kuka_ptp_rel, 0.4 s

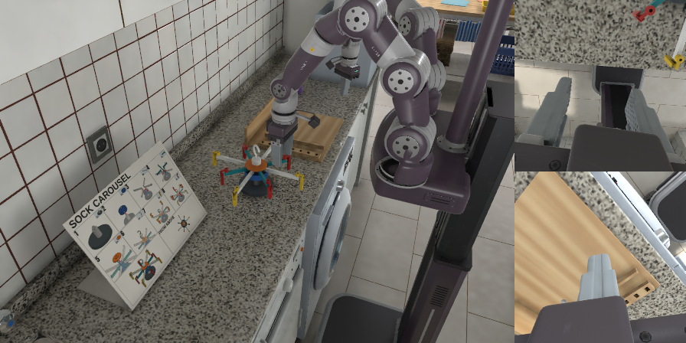R joints 46 27 32 86 0 35 77, 345 -489 209, 0 0 -100, -84 54 -1, 0. L joints -6 16 17 114 0 33 -1, 395 155 277, 0 0 -100, -12 -99 0, 58. Torso joints 919. Base. Camera 81 1124 971, 30 -75 -59, -93 -38 0

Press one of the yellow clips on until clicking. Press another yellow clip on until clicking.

R: PTP_REL {A1 -8.76, A2 -2.40, A3 1.33, A4 2.94, A5 -0.03, A6 -1.95, A7 -26.88}
L: PTP_REL {A1 0.47, A2 13.84, A3 -2.41, A4 -15.96, A5 0.04, A6 4.27, A7 -41.10}
L: GRIP(0.0)
